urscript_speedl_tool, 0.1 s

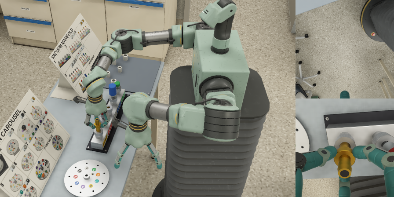R -210 1205 1134, -3 100 1, 73 1 68, 27, tips 0 -22 146, 19 11 146, -19 11 146. L -23 1028 818, 0 100 0, 0 0 100, 142, tips 0 82 147, 71 -41 147, -71 -41 147. Base. Camera 2190, 1 68 73, 100 -1 0

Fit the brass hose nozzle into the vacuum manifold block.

speedl(in_tool([0.000, -0.001, 0.024, 0.00, 0.00, 0.00]), a=5) # right
rq_move(234) # right
set_thumb([0.000, 0.000, 0.000]) # right
set_index([0.000, 0.000, 0.000]) # right
set_middle([0.000, 0.000, 0.000]) # right
speedl(in_tool([0.000, 0.000, 0.000, 0.00, 0.00, 0.00]), a=5) # left
rq_move(0) # left
set_thumb([0.000, 0.000, 0.000]) # left
set_index([0.000, 0.000, 0.000]) # left
set_middle([0.000, 0.000, 0.000]) # left
set_base([0.000, 0.000, 0.00])
